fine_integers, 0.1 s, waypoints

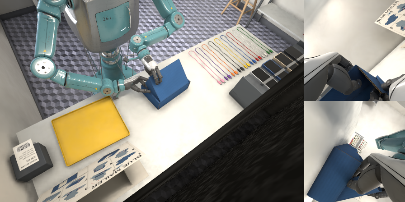R 528 -44 83, 86 47 -18, -46 88 10, 0, tips 15 37 123, 21 49 125, 5 52 122. L 542 -13 141, 63 0 -77, -77 4 -63, 5, tips 15 -36 122, 20 -56 124, 4 -56 124. Base. Camera 928 -398 890, -36 34 -87, 61 79 6
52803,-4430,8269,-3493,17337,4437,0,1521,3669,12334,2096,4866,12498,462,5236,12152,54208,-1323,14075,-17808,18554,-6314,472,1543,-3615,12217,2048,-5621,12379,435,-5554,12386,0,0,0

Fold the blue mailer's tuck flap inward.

52864,-4458,8268,-3542,17348,4483,0,2185,5681,11600,1806,2243,10984,473,4849,11916,54257,-1320,13916,-17547,18295,-6590,32,1743,-5491,11549,2003,-4037,11778,479,-4558,12003,-4,-8,2
